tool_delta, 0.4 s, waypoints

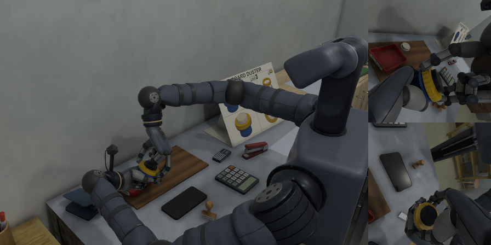R -102 709 937, -48 86 -20, 83 37 -41, 60, tips 13 10 124, 23 85 126, 5 85 125, -10 43 56, -22 42 51. L -74 756 928, 96 29 4, 14 -33 -93, 0, tips 15 -47 120, 23 -56 122, 4 -45 120, -10 -43 55, -22 -42 51. Camera 1678, 1 50 86, 100 -1 0

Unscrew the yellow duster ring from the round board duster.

R499502500499500420486t505544488i498477497m500478495r500500500l500500500 L499510498479496496500t498483492i498510496m501503498r500500500l501500500
